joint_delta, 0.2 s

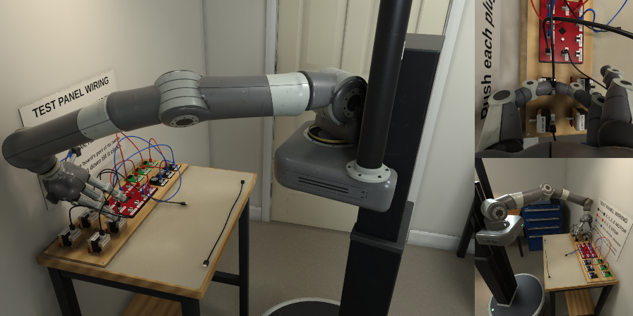R joints -54 80 -47 47 -129 -94 42, 661 306 84, 1 -49 -87, -98 -20 10, 4, tips 0 -16 159, 30 95 177, 0 12 161, -30 94 177. Torso joints 844. Base. Camera -155 898 694, 43 -78 -45, -88 -48 -1

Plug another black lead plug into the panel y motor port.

R499503498505499509495496t500507496i500500500m500489494r500499500 B500500500
